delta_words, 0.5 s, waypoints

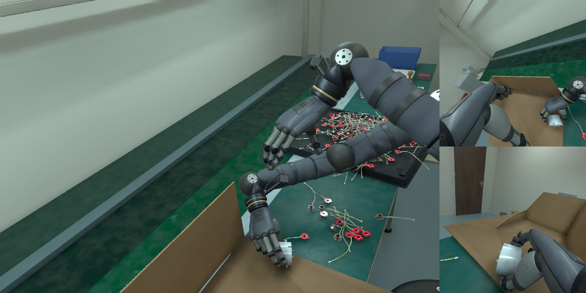R 104 726 672, 39 83 -40, -21 -34 -91, 68, tips 15 4 125, 24 87 125, 6 87 125, -10 40 66, -21 39 60. L 125 388 639, 0 100 0, 98 0 20, 96, tips 15 12 123, 21 -106 124, 4 -106 125, -13 -107 122, -28 -104 102. Camera 765, -5 48 87, 100 9 0

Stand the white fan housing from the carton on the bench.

R right 0 close 24t500511500i500492500m500492499r500500498l500500498 L right 0
